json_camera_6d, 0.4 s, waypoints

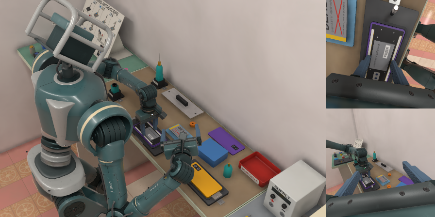R 61 79 1357, 1 -58 81, 98 -15 -12, 110. L -63 96 1708, 0 77 63, -82 36 -45, 52. Base. Camera 1203, 0 -77 -64
{"right": {"position": [0.061, 0.079, 1.357], "rotation": [-0.197, -0.797, -0.571, 0.980, -0.155, -0.122], "gripper": 0.110}, "left": {"position": [-0.063, 0.096, 1.708], "rotation": [0.574, 0.522, -0.631, -0.819, 0.362, -0.446], "gripper": 0.052}, "base": [0.000, 0.000, 0.000]}

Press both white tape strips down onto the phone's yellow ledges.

{"right": {"position": [0.062, 0.079, 1.357], "rotation": [-0.197, -0.797, -0.571, 0.980, -0.154, -0.122], "gripper": 0.110}, "left": {"position": [-0.057, 0.115, 1.712], "rotation": [0.574, 0.522, -0.631, -0.819, 0.363, -0.445], "gripper": 0.052}, "base": [0.000, 0.000, 0.000]}
